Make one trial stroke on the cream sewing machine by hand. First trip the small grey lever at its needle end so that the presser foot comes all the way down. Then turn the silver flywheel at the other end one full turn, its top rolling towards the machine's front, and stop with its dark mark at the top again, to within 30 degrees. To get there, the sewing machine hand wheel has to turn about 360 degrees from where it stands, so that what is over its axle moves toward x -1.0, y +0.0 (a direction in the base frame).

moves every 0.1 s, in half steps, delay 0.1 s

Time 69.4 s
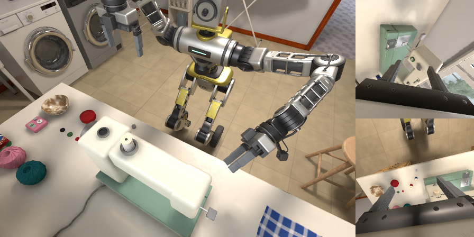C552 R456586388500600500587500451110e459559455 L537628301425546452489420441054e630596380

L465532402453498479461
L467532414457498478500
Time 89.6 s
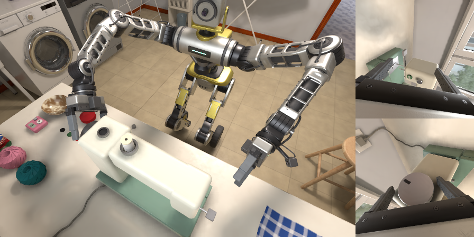C552 R432626328518564425538566565110e437589439 L542629292436535431470407481110e620582381

hold
hold
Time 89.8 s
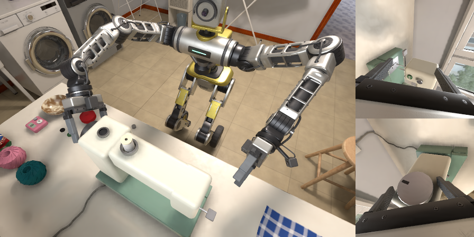C552 R432627328522570432542556572110e440592435 L542629292436535431470407481110e620582381

L500500500
R498500500500500502460
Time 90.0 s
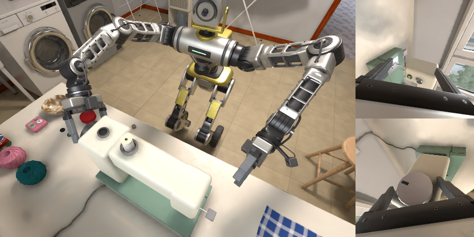C552 R432627328523570433542555572110e440592434 L542629292436535431470407481110e620582381

R498500500500500502460
R500500500500500500464
